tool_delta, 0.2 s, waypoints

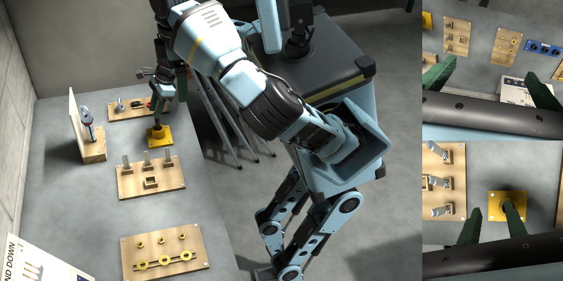R -222 955 1237, -33 93 -15, -44 -1 90, 36. L -93 595 880, 0 100 1, 22 1 -98, 110. Base. Camera 1109, -2 66 75, 100 3 0

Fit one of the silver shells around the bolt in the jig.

R503472502510492470500 L500500500 B500500500
